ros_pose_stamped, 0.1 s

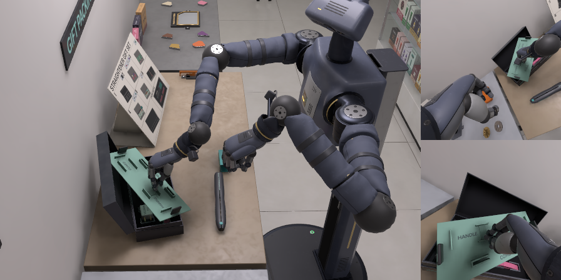R 629 122 989, 17 19 -97, 98 -10 16, 0, tips 14 55 119, 24 55 127, 5 39 118, -10 43 56, -22 42 51. L 418 320 1226, 0 0 -100, -100 9 0, 10, tips 15 -29 124, 15 -65 125, 6 -43 74, -10 -40 66, -21 -40 60. Base. Camera 624 1247 2112, -11 -76 -64, -99 14 1
right_pose: {position: {x: 0.6291, y: 0.1217, z: 0.9891}, orientation: {x: -0.732, y: -0.669, z: -0.129, w: 0.012}}
right_gripper: {position: 0.0000}
right_thumb: {thumb_x: 0.0141, thumb_y: 0.0549, thumb_z: 0.1193}
right_index: {index_x: 0.0244, index_y: 0.0554, index_z: 0.1268}
right_middle: {middle_x: 0.0050, middle_y: 0.0395, middle_z: 0.1182}
right_ring: {ring_x: -0.0105, ring_y: 0.0426, ring_z: 0.0556}
right_little: {little_x: -0.0219, little_y: 0.0416, little_z: 0.0508}
left_pose: {position: {x: 0.4184, y: 0.3195, z: 1.2259}, orientation: {x: 0.676, y: -0.737, z: 0.001, w: 0.000}}
left_gripper: {position: 0.0101}
left_thumb: {thumb_x: 0.0153, thumb_y: -0.0291, thumb_z: 0.1239}
left_index: {index_x: 0.0151, index_y: -0.0650, index_z: 0.1252}
left_middle: {middle_x: 0.0063, middle_y: -0.0434, middle_z: 0.0739}
left_ring: {ring_x: -0.0096, ring_y: -0.0399, ring_z: 0.0659}
left_little: {little_x: -0.0210, little_y: -0.0395, little_z: 0.0596}
base: {forward: 0.0000, left: 0.0000, turn_left: 0.000}

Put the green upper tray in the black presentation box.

right_pose: {position: {x: 0.6286, y: 0.1221, z: 0.9899}, orientation: {x: -0.737, y: -0.664, z: -0.127, w: 0.017}}
right_thumb: {thumb_x: 0.0185, thumb_y: 0.0696, thumb_z: 0.1110}
right_index: {index_x: 0.0190, index_y: 0.0340, index_z: 0.1178}
right_middle: {middle_x: 0.0050, middle_y: 0.0399, middle_z: 0.1186}
right_ring: {ring_x: -0.0105, ring_y: 0.0426, ring_z: 0.0558}
right_little: {little_x: -0.0214, little_y: 0.0416, little_z: 0.0508}
left_pose: {position: {x: 0.4188, y: 0.3195, z: 1.2258}, orientation: {x: 0.676, y: -0.737, z: 0.000, w: 0.001}}
left_gripper: {position: 0.0102}
left_thumb: {thumb_x: 0.0155, thumb_y: -0.0296, thumb_z: 0.1240}
left_index: {index_x: 0.0149, index_y: -0.0641, index_z: 0.1251}
left_middle: {middle_x: 0.0062, middle_y: -0.0436, middle_z: 0.0741}
left_ring: {ring_x: -0.0097, ring_y: -0.0398, ring_z: 0.0658}
left_little: {little_x: -0.0217, little_y: -0.0396, little_z: 0.0589}
